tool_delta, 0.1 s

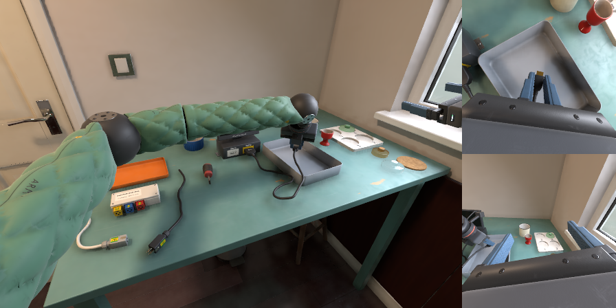R 509 164 555, -16 7 98, 92 -35 18, 110. L 241 390 711, 17 85 50, 94 1 -34, 19. Camera 462, 0 52 86, 100 0 0

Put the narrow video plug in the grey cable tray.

R500500500500500500500 L485502521501501498481
